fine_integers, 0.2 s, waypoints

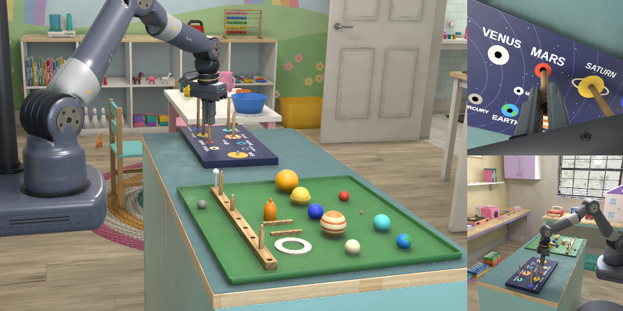R 514 356 94, 7 6 -100, -61 79 0, 9. Base. Camera 104 -1400 523, 26 92 -29, 97 -26 3
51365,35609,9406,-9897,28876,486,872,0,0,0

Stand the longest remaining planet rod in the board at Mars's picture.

51333,35445,9442,-9896,28877,481,0,2,5,0
